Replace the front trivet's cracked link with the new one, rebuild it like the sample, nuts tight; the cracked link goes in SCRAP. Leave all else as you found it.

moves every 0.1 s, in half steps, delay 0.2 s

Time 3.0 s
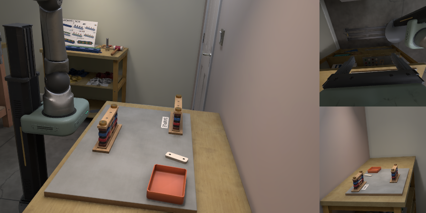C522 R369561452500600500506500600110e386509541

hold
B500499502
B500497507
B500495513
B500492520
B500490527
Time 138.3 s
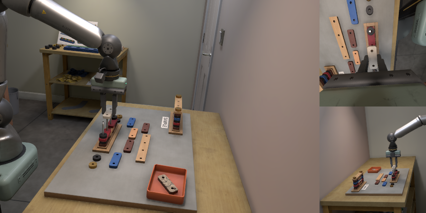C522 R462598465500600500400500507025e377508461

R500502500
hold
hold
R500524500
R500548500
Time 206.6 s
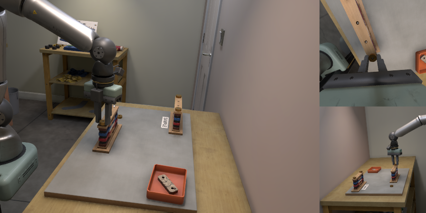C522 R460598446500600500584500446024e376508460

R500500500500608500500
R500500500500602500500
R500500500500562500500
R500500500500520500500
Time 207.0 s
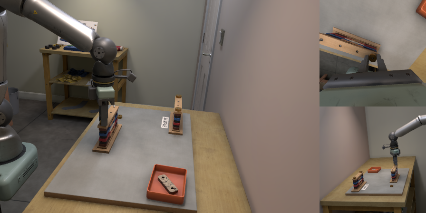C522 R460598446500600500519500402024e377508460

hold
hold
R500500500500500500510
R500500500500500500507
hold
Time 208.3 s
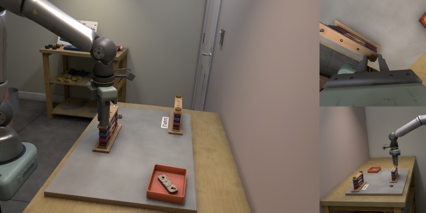C522 R460598447500600500569500427031e377508460

R500500500500392500500
R500500500500392500500
R500500500500390500500
R500500500500392500500
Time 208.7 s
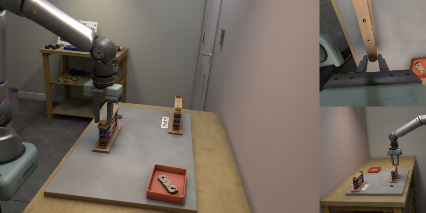C522 R460598446500600500600500502031e376508460

R500500500500392500500
R500500500499392502500
R500500500499392502500
R500500500500392500500
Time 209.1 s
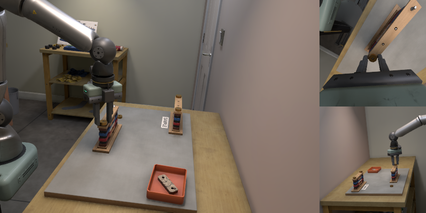C522 R460598447500600500565500576031e376508460

R500500500500390500500
R500500500500392500500
R500500500500392500500
R500500500500392500500
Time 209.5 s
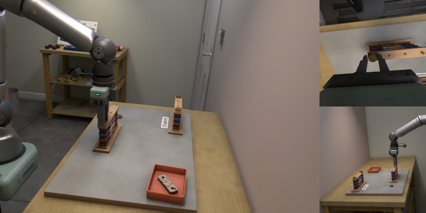C522 R460598447500600500488500599031e376508460

R500500500500392500500
R500500500500392500500
R500500500500390500500
R500500500500392500500
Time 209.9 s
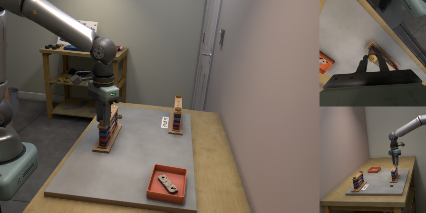C522 R460598446500600500418500558031e376508460

R500500500498392499500
R500500500498392499500
R500500500500392500500
R500500500500392500500
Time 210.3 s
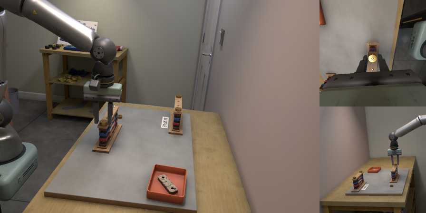C522 R460598447500600500403500478031e376508459

R500500500500392500500
R500500500500398500500
R500500500500438500500
R500498500500480500500
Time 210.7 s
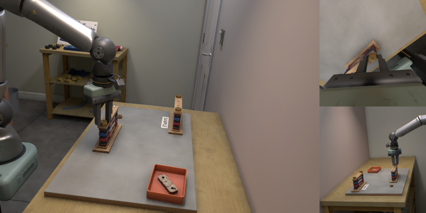C522 R460598447500600500450500413031e376508459

hold
R500500500500500500490
hold
hold
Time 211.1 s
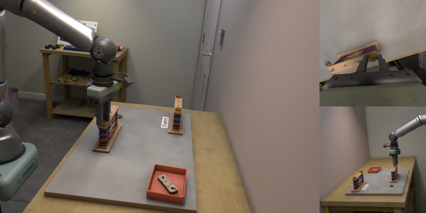C522 R460598447500600500467500406031e376508459

hold
R500500500500508500500
R500500500500546500500
R500500500500588500500
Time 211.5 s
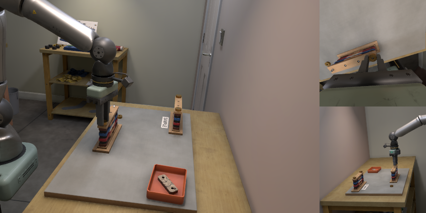C522 R460598447500600500465500406023e376508459

R500500500500606500500
R500500500500608500500
R500500500500608500500
R501500498500608500500
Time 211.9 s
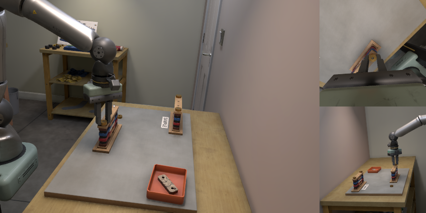C522 R460598447500600500411500455023e376508459

R501500498500608500500
R500500500500608500500
R500500500500608500500
R500500500500608500500
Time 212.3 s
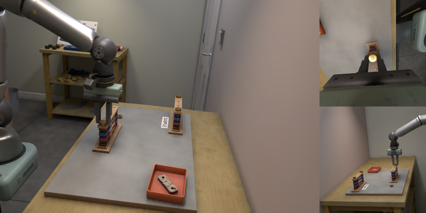C522 R460598446500600500407500536023e376508460

R500500500500610500500
R500500500500610500500
R500500500500608500500
R500500500500608500500
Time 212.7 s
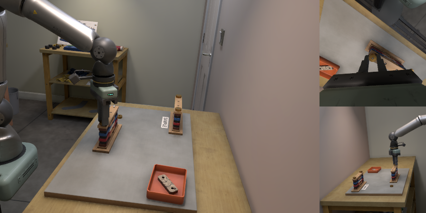C522 R461598446500600500465500594023e377508460

R500500500500608500500
R499500502500608500500
R499500502500608500500
R500500500500608500500
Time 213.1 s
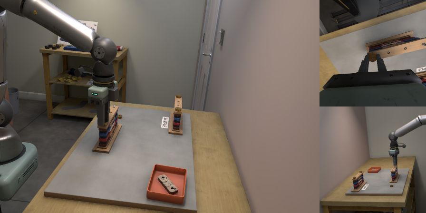C522 R460598446500600500545500589023e377508460

R500500500500608500500
R500500500500608500500
R500500500500608500500
R500500500498610499500
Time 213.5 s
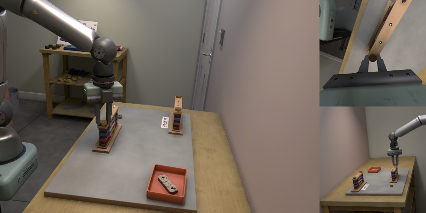C522 R460598447500600500596500527023e377508460

R500500500498608499500
R500500500501608498500
R500500500501610498500
R500500500500608500500
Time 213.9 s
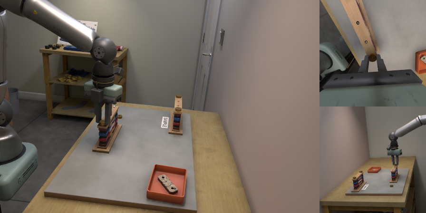C522 R460598447500600500584500446023e376508460

R500500500500608500500
R500500500500600500500
R500500500500562500500
R500500500500522500500
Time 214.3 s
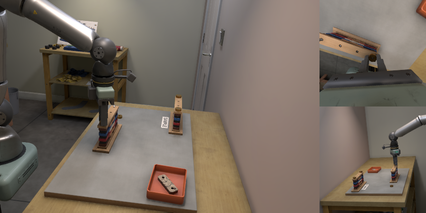C522 R460598447500600500519500402023e377508460

hold
hold
R500500500500500500508
hold
